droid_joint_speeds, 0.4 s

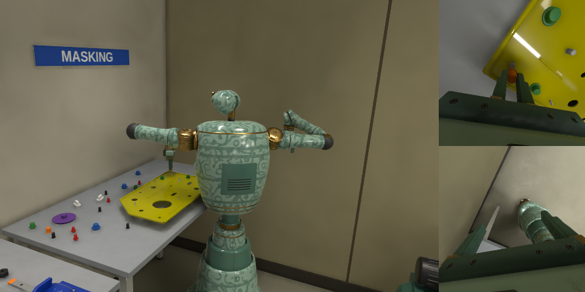R joints 134 100 -104 131 -137 145 -124, 284 -428 242, -1 -1 -100, -98 -18 1, 110. L joints 106 64 -112 118 -119 90 -73, 412 303 98, -1 -1 -100, -99 17 1, 18. Torso joints 335. Base. Camera -1643 419 794, 95 -20 -26, -20 -98 3

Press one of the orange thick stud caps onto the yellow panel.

[0.00, 0.00, 0.00, 0.00, 0.00, 0.00, 0.00, 0.00, -0.03, -0.03, 0.00, 0.00, -0.01, -0.03, 0.05, 1.00, 0.000, 0.000, 0.000, 0.000]
